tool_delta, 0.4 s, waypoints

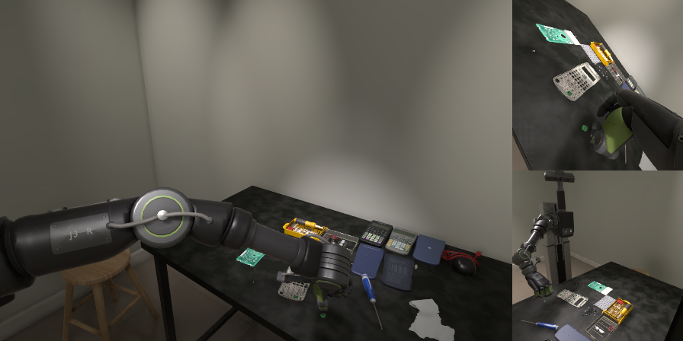R 160 527 532, 4 100 -2, 33 1 95, 6, tips 19 35 97, 21 64 96, 6 50 70, -12 46 63, -26 44 58. Camera 567, 0 35 94, 100 0 0

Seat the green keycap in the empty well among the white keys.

R497495521501499497499t500501501i500501500m500500501r500500501l500500501
